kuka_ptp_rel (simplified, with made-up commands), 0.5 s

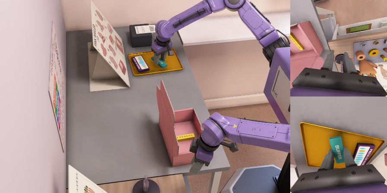R joints 142 44 5 83 -36 -66 84, 543 -506 39, 8 -15 -98, 88 47 0, 32. L joints 148 42 33 104 -37 -72 37, 538 242 144, 22 -7 -97, 34 94 1, 30. Torso joints 625. Camera 805 991 1186, -9 -73 -68, -99 13 0

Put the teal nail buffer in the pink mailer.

R: PTP_REL {A1 3.38, A2 -4.93, A3 7.99, A4 10.13, A5 -1.35, A6 -0.67, A7 -3.49}
R: GRIP(29.0)
L: PTP_REL {A1 -0.09, A2 -0.12, A3 0.05, A4 -0.10, A5 0.05, A6 0.00, A7 0.01}
